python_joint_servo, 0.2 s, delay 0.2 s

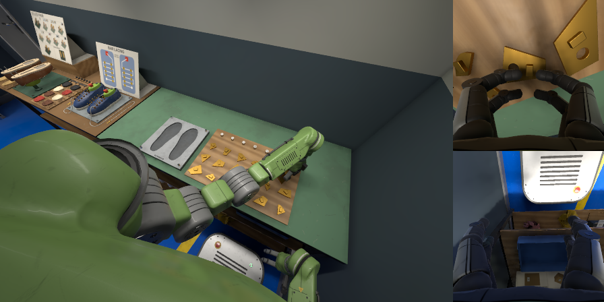R joints -5 -50 17 116 149 100 64, 189 -189 686, 0 0 -100, 0 100 0, 126, tips 18 -74 147, 18 74 147, -18 74 147, -18 -74 147. L joints -30 23 40 39 138 127 -44, 539 -82 853, -3 -4 -100, 87 -49 -1, 19, tips 18 18 131, 18 -17 131, -18 -18 131, -18 17 131. Torso joints 694. Base. Head 27 54. Camera 96 32 1531, 52 27 -81, 46 -89 0
right.servo_j([-0.086, -0.869, 0.295, 2.021, 2.607, 1.740, 1.122])
right.gripper.move(0.126)
right.move_thumb(0.018, -0.074, 0.147)
right.move_index(0.018, 0.074, 0.147)
right.move_middle(-0.018, 0.074, 0.147)
right.move_ring(-0.018, -0.074, 0.147)
left.servo_j([-0.522, 0.398, 0.696, 0.675, 2.408, 2.215, -0.766])
left.gripper.move(0.019)
left.move_thumb(0.018, 0.018, 0.131)
left.move_index(0.018, -0.017, 0.131)
left.move_middle(-0.018, -0.018, 0.131)
left.move_ring(-0.018, 0.017, 0.131)
torso.move(0.694)
base.move(0.000, 0.000, 0.000)
head.move(0.473, 0.951)

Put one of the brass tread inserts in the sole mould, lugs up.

left.servo_j([-0.527, 0.397, 0.651, 0.690, 2.444, 2.149, -0.732])
left.gripper.move(0.007)
left.move_thumb(0.018, 0.012, 0.131)
left.move_index(0.018, -0.011, 0.131)
left.move_middle(-0.018, -0.011, 0.131)
left.move_ring(-0.018, 0.011, 0.131)
